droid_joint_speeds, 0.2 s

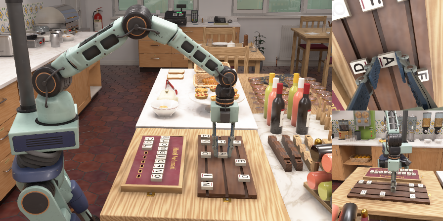R joints 22 52 15 78 -15 52 -76, 609 -136 32, 0 0 -100, 96 -29 0, 35. Torso joints 403. Base. Camera 131 -1329 629, 21 92 -33, 97 -22 -1

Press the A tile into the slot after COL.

[0.00, -0.01, 0.00, 0.00, 0.00, 0.01, 0.00, 0.81, 0.000, 0.000, 0.000, 0.00]
